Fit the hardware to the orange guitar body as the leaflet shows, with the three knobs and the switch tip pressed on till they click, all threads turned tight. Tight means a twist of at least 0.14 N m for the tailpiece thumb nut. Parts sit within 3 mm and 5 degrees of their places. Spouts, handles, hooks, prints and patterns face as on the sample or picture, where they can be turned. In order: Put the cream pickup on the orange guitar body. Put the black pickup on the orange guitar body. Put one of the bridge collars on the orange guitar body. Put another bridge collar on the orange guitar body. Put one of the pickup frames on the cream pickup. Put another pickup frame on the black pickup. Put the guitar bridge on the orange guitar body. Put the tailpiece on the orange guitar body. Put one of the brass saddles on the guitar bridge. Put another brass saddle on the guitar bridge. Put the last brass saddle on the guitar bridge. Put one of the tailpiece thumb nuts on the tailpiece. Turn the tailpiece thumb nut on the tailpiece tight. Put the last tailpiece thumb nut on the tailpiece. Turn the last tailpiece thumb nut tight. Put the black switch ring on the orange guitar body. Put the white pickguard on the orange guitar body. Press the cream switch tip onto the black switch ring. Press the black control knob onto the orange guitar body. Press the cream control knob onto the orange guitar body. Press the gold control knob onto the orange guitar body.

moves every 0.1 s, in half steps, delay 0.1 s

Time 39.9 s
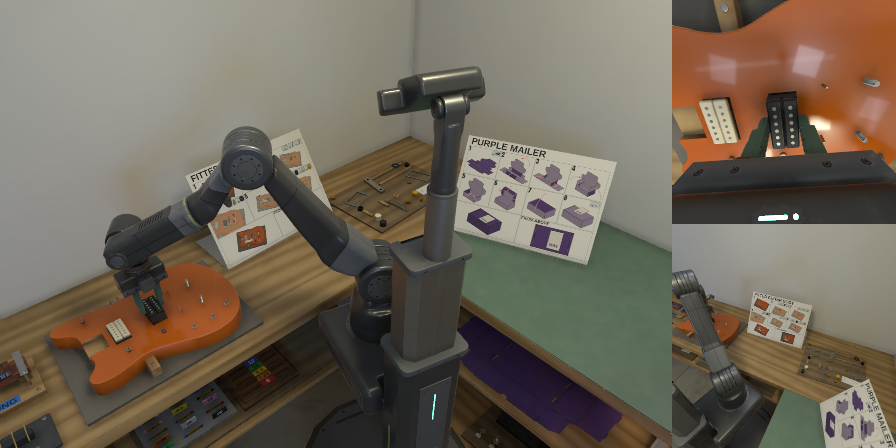C536 R374734485500600501577499564037e452625479

hold
hold
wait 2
R506496503
hold
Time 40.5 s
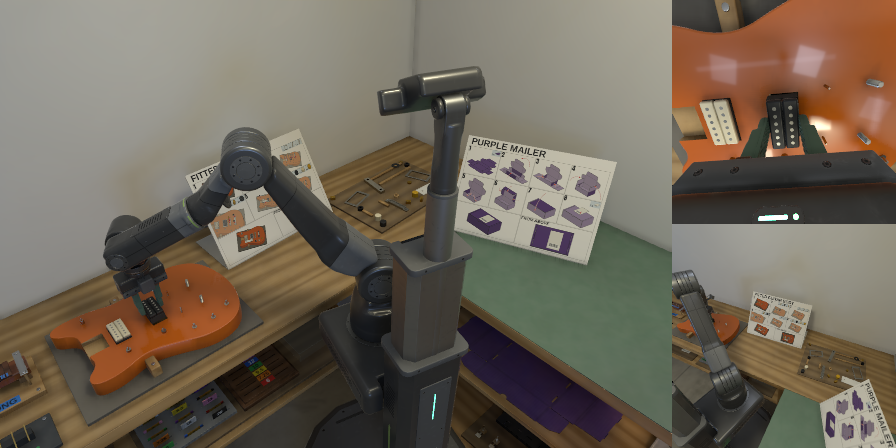C536 R374734485500600500577500564037e451625479

R504498501
hold
R501498501
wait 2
R503498500
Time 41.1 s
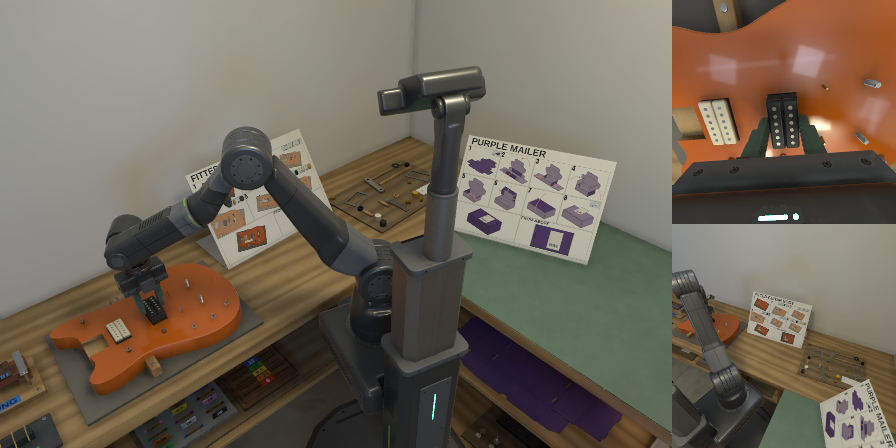C536 R374734486500600500577500564037e452625479

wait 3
R503500500
R503504500
R501506501
R501506501
R501508501
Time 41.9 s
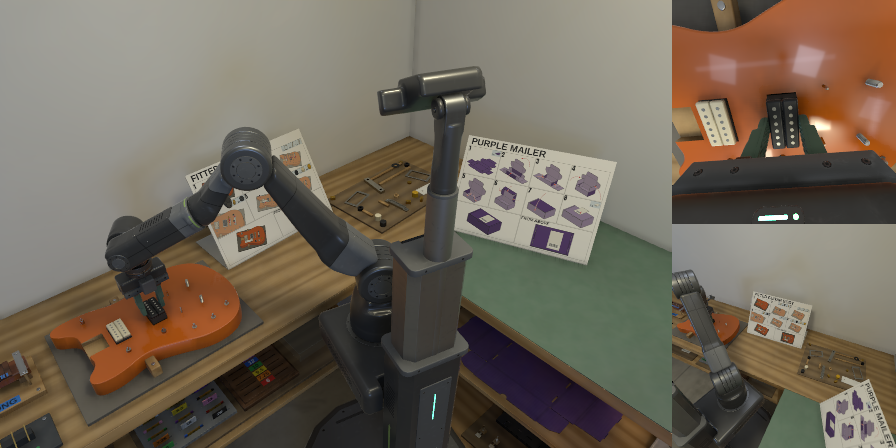C536 R374735485500600500577500564037e451625479

R501508499
R501508499
R503508500
R501508501
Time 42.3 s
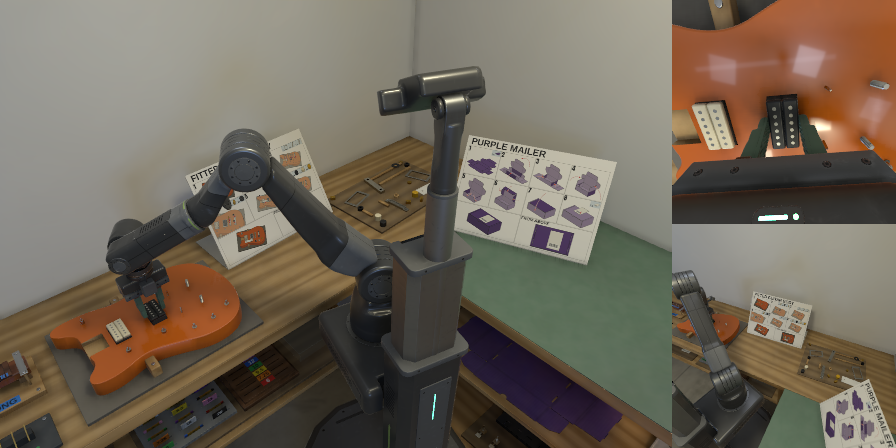C536 R374737485500600500577500564037e450626479

R501508501
hold
R503500500
hold
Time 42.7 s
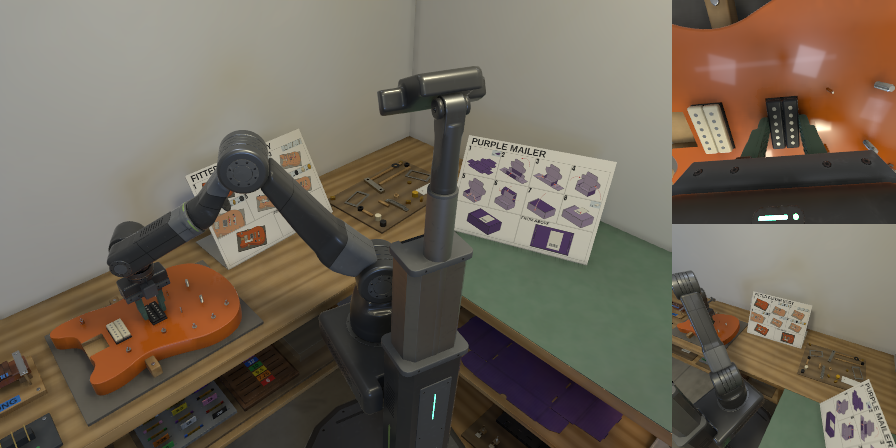C536 R374739486500600500577500564037e450627479

hold
R503502500500500500510
R501502501500500500508
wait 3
R503498500
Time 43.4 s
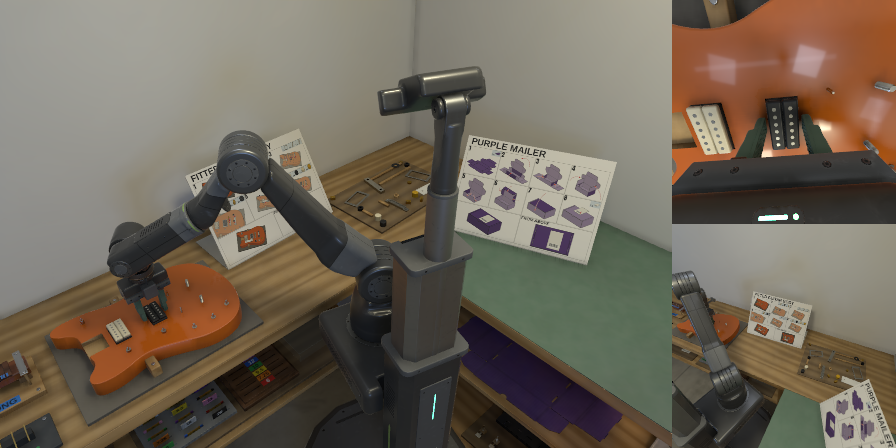C536 R374739486500600500577500564045e449627479

R503490500
R501474499
R501458501
R503444503
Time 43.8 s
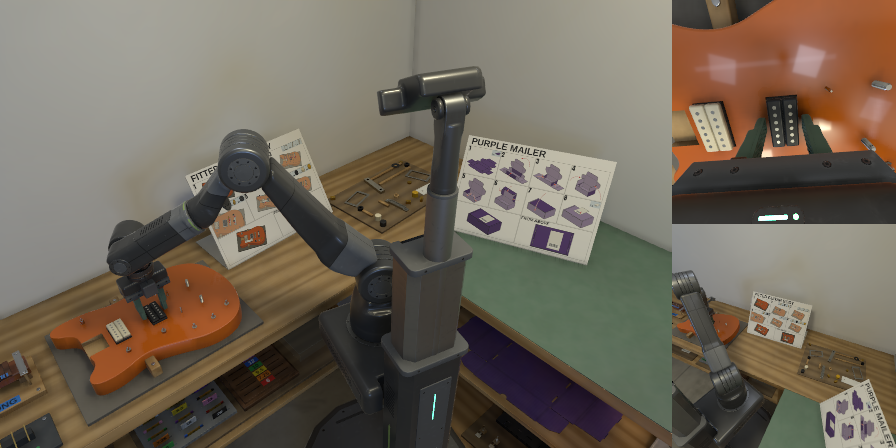C536 R374737485500600500577500564045e451626479

R510448507
R526470522
R544490540
R563498559
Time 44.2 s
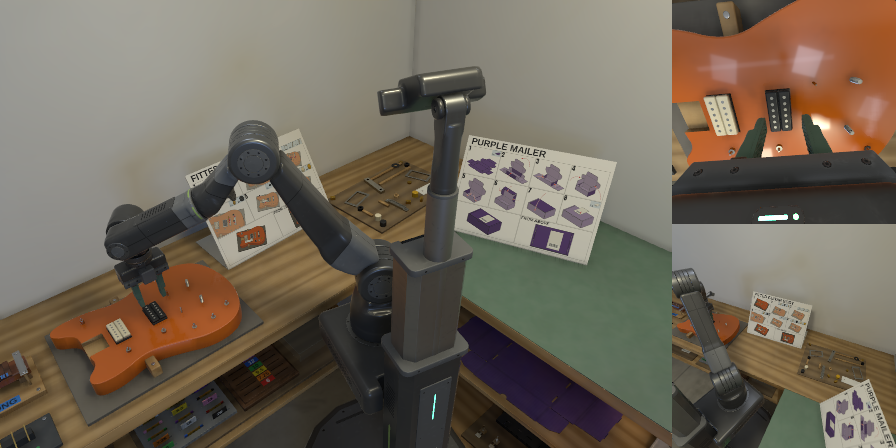C536 R377727488500600500577500564045e456621481

R575498569500500500479
R581498572
R581500572
R579500574
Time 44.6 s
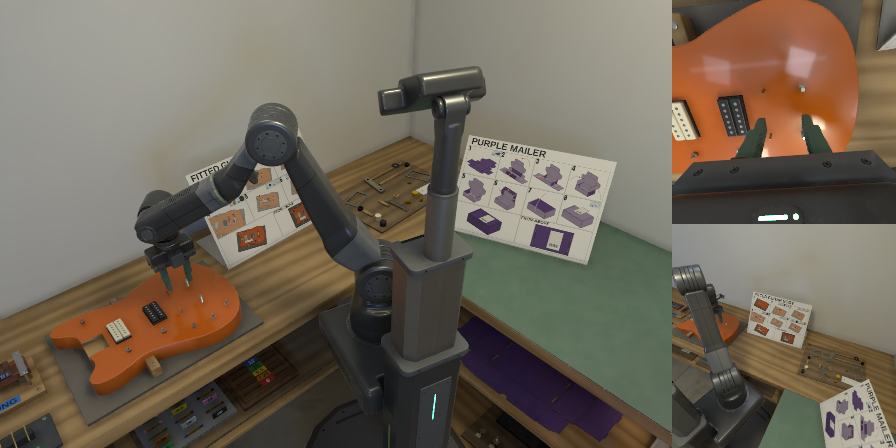C536 R392727502500600500577500564045e466615487

R579498574
R579498574
R581498572
R581498572500502500500
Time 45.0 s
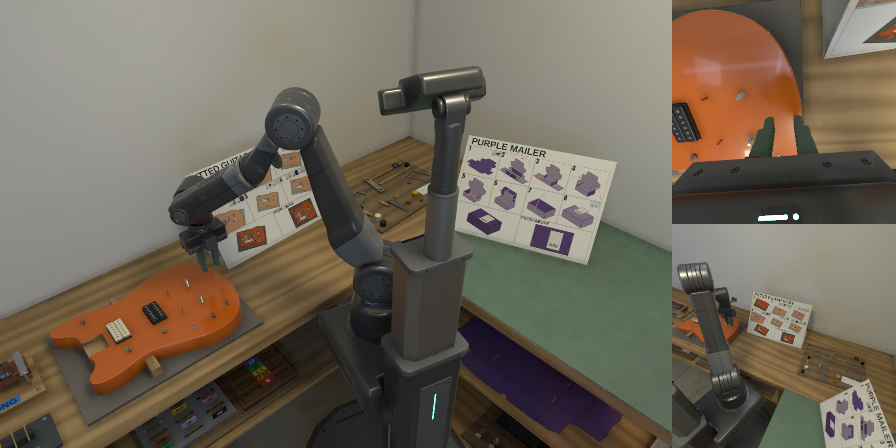C536 R409727518500600500577500564024e476610493

R581498572
R578500572
R578500572
R579498574
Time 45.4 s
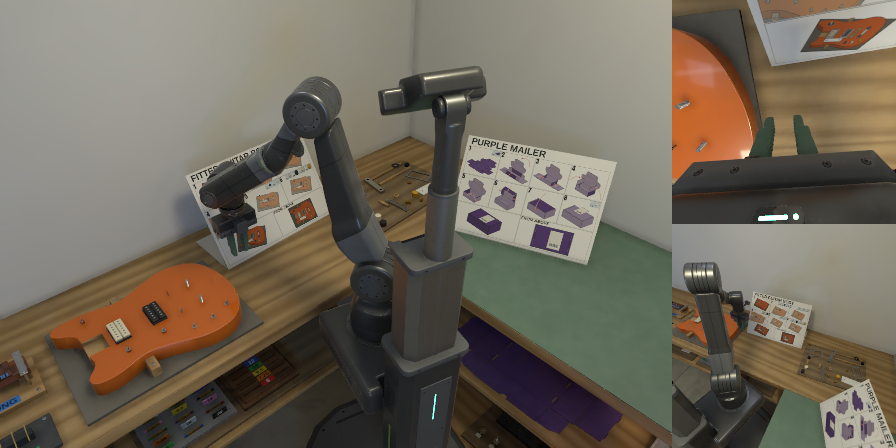C536 R426727534499600499577501563024e486607498

R581498572
R581498572
R579498574
R579500574
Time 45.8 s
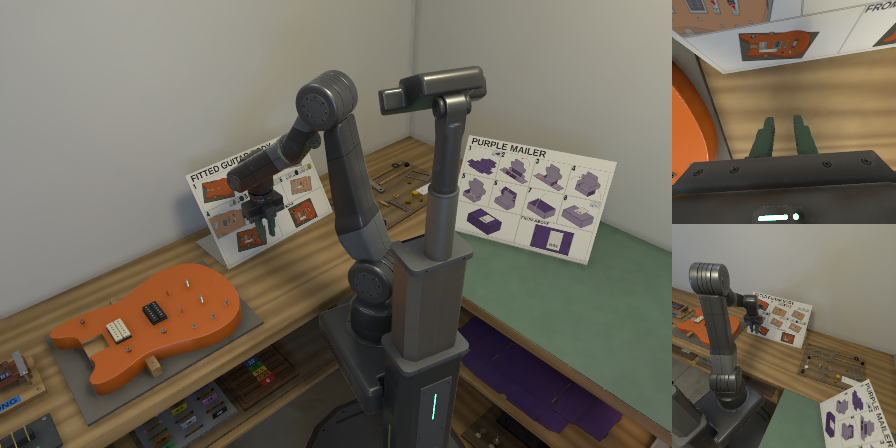C536 R443727550499600499577501564024e493606503

R579500574
R579498574
R579498574
R579498574501502499500
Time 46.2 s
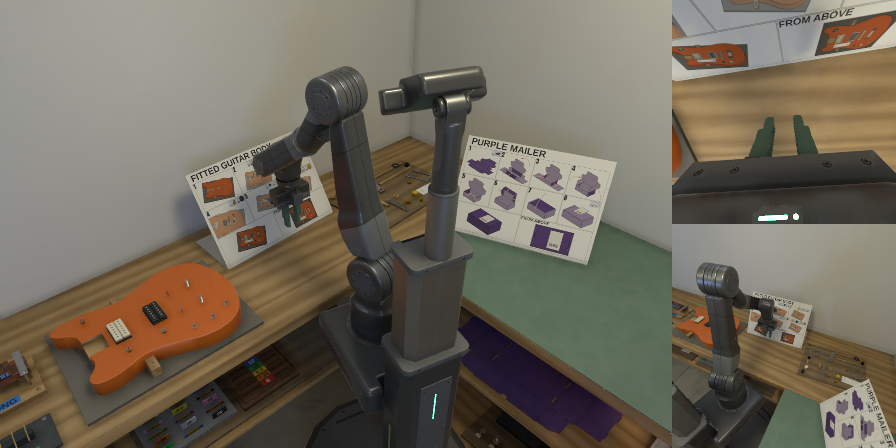C536 R461727566499600499577501564024e497606508

R578498575
R578498575
R579500574
R579500574
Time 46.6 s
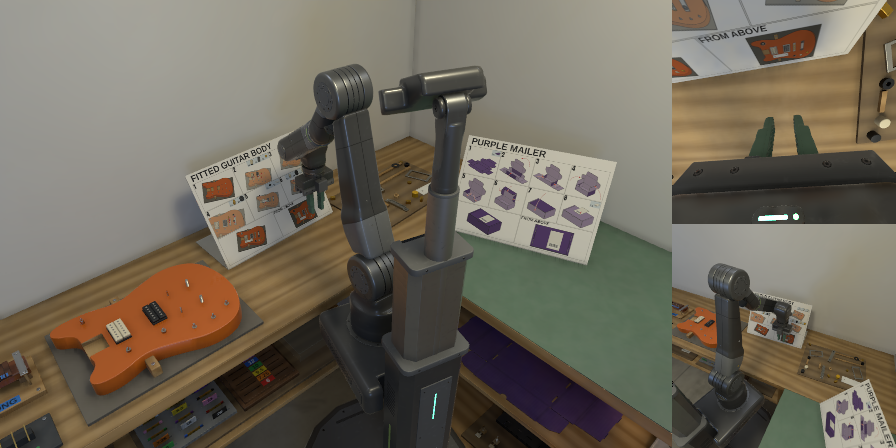C536 R476727580499600500578501563024e501607516

R578498575
R576500574
R578500572
R578498572
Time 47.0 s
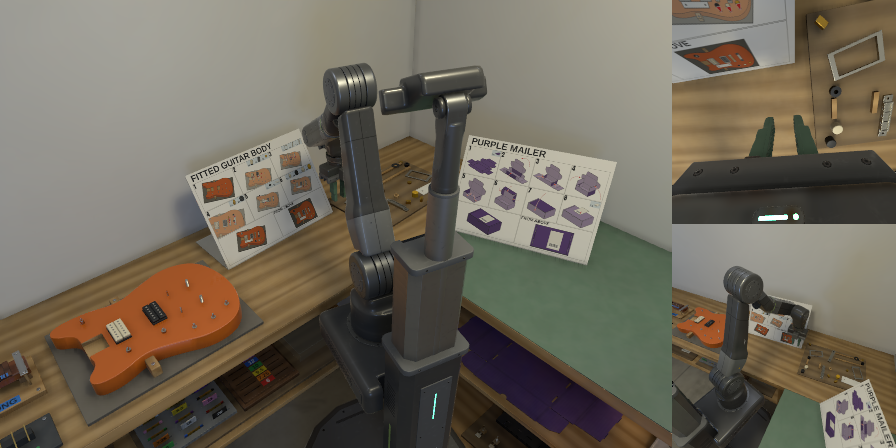C536 R495727598499600500578501563024e504610527

R578498572
R578498572
R579498571
R579498571501502499500
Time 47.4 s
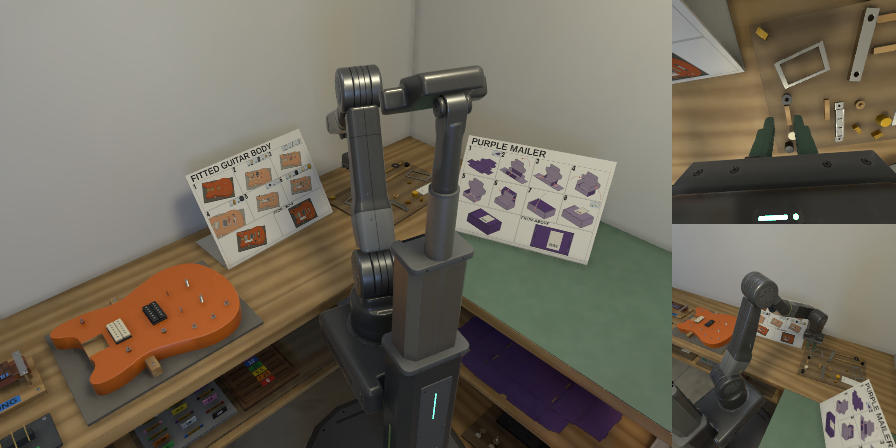C536 R512727614499600499578501563024e509615539

R578498569
R576500571
R576500571
R578498569
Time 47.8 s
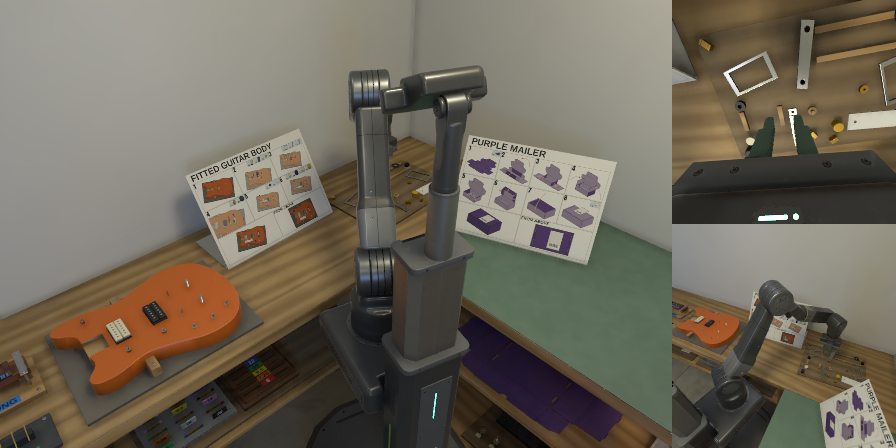C536 R530727630500600500578501562024e516622551

R578502569
R576518571
R571534565
R558550552
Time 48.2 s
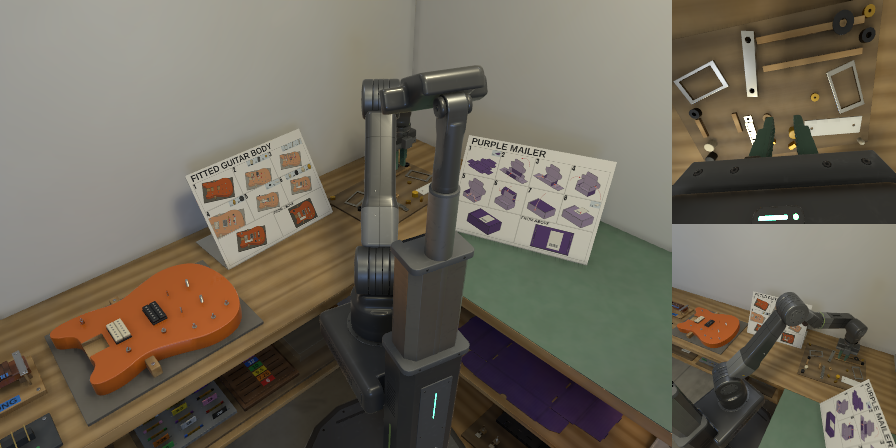C536 R547729646500600500578501562024e524633564

R539552535
R517540517
R503520503
hold
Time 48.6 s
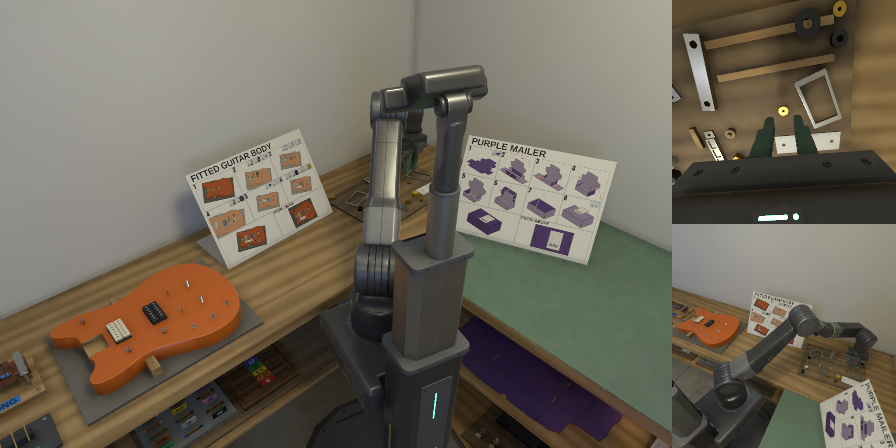C536 R556739655500600500578501562024e529645574

R499500496
hold
hold
hold
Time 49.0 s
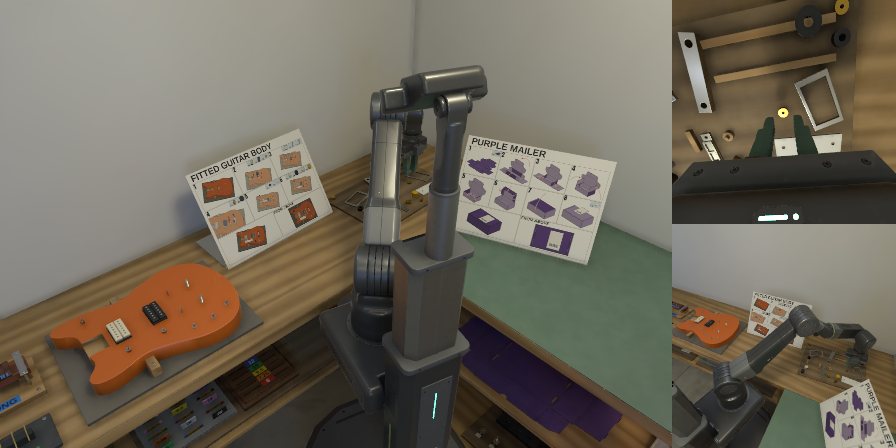C536 R556740655500600500578500562024e529645574

hold
R499496496
R497496494
hold
R497498497
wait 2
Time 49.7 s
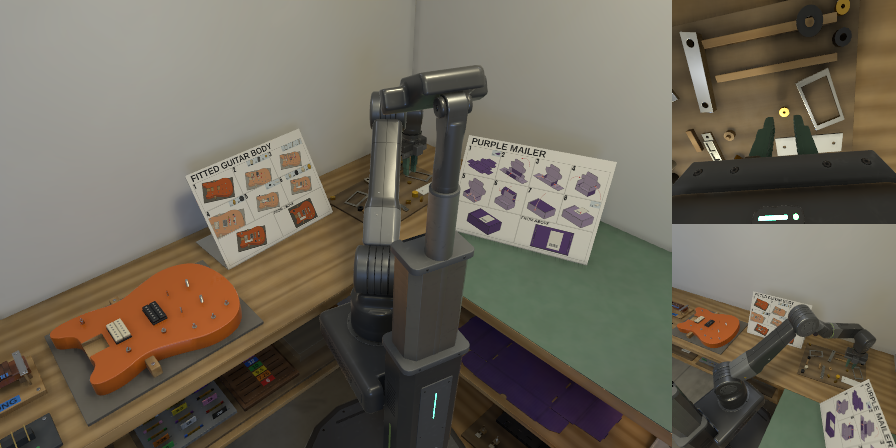C536 R556740654500600500578500562024e529644573

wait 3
R500502497
R500508497
R500520497
R499530496
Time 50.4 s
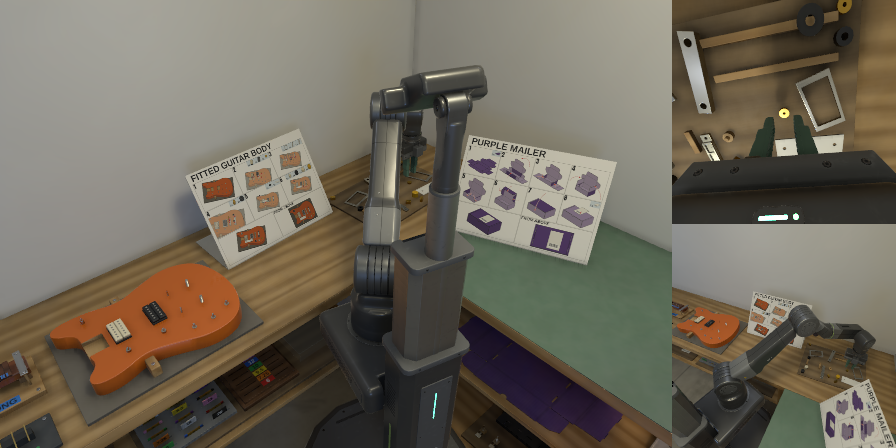C536 R556742654500600500578500562024e529645574

R500536497
R499534499
R499522499
R500510497
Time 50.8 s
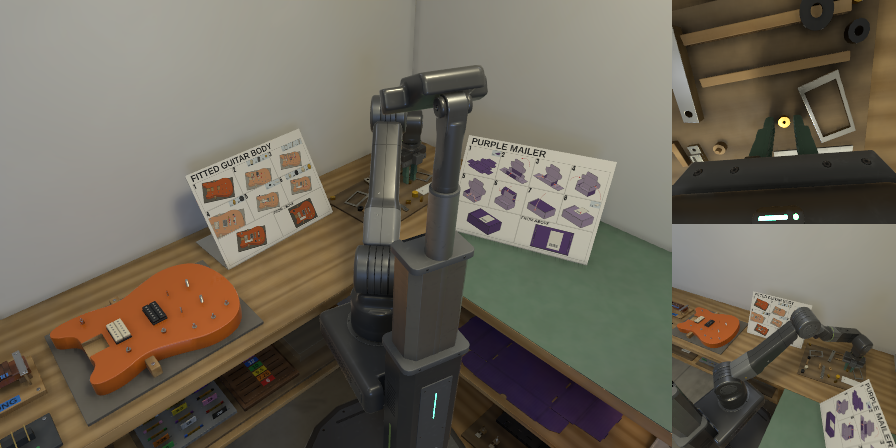C536 R556750654500600500578500562024e530648576

R500504497
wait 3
R500498497500500500476
hold
hold
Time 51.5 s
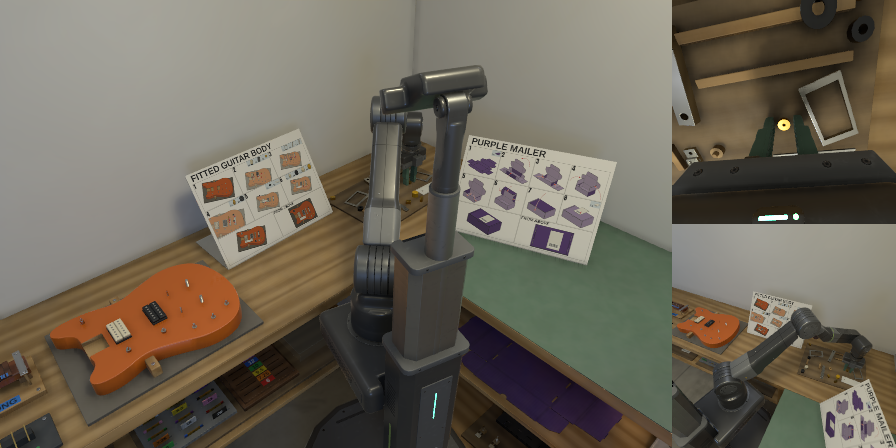C536 R556751654500600500578500562024e530649576

hold
hold
hold
R497490497
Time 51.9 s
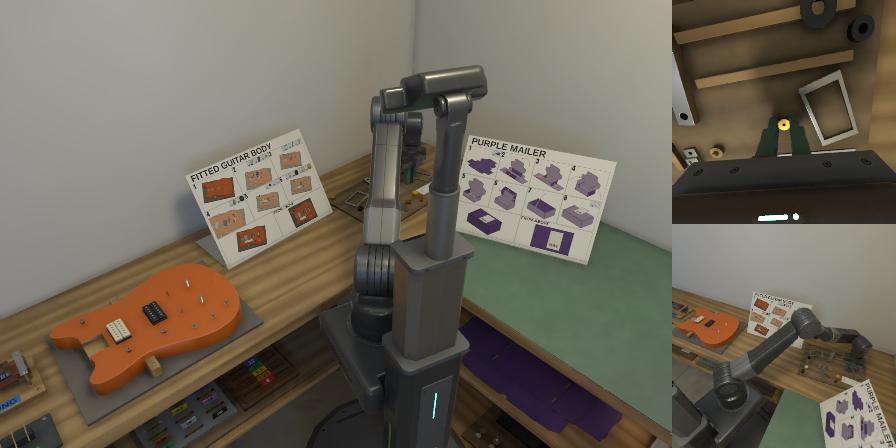C536 R556751654500600500578500562014e530649576

R497480497
R497458497
R497428497
R489410488
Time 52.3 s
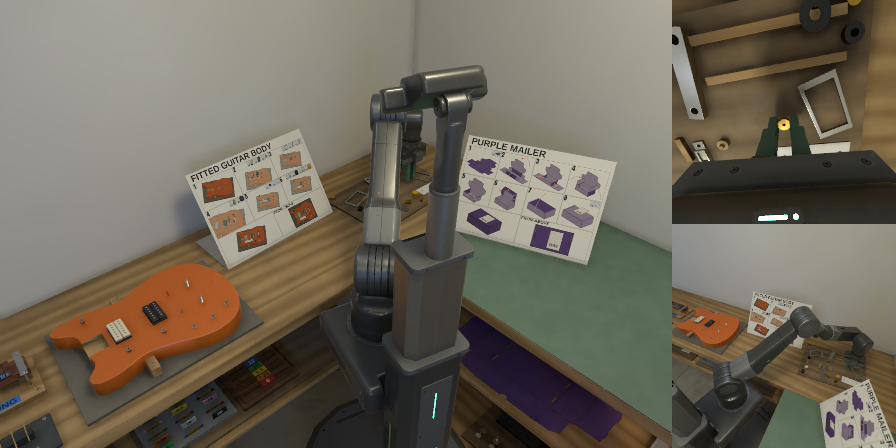C536 R556744654500600500578500562014e530647575

R471410473
R447430454
R429460438
R421484429
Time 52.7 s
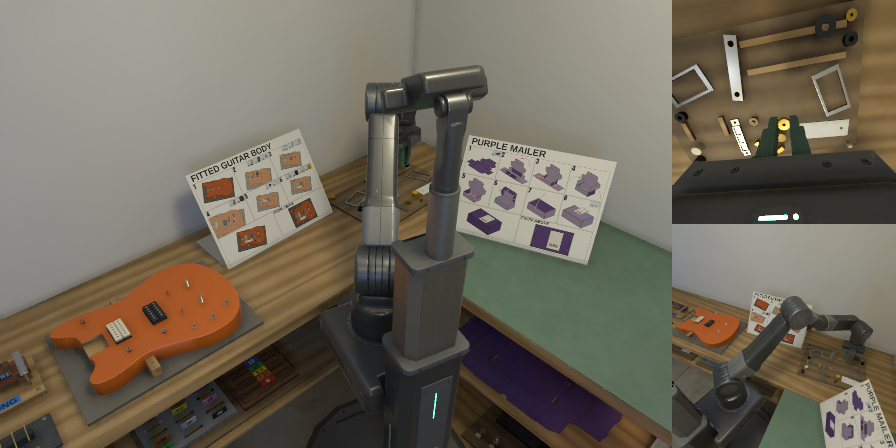C536 R548728647500600500578500562014e526635566

R418494429
R417498428
R417498428
R417498428
